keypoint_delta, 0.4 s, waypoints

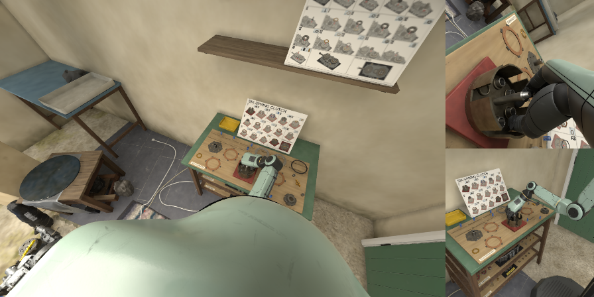R 173 863 495, 14 93 35, -89 -3 45, 9, tips 19 36 149, 21 76 150, 8 53 85, -13 49 79. Base. Camera 926, 0 81 59, 100 0 0

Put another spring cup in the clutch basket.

R506459497504500498496500501t500499500i499500500m500500504r500500501 B500500500
